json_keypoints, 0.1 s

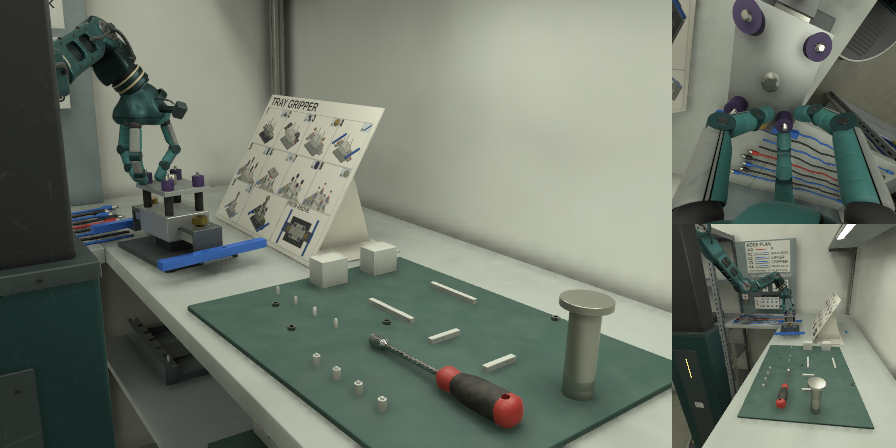R 455 -344 144, 1 0 -100, 5 100 0, 27, tips 0 -22 152, 19 11 152, -19 11 152. Base. Camera -711 -3 361, 81 -52 -26, -54 -84 0
{"arm": {"points": [454.3, -343.8, 264.2, 453.8, -367.7, 144.3, 456.2, -320.4, 144.2], "thumb": [0.0, -22.2, 152.3], "index": [19.1, 11.1, 152.1], "middle": [-18.8, 10.9, 152.2]}, "base": [0.0, 0.0, 0.000]}

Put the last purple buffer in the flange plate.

{"arm": {"points": [454.3, -343.8, 264.0, 453.6, -371.3, 144.0, 456.4, -316.8, 144.0], "thumb": [0.0, -26.1, 152.4], "index": [22.1, 13.1, 152.1], "middle": [-21.7, 13.0, 152.3]}, "base": [-0.2, 0.0, 0.000]}
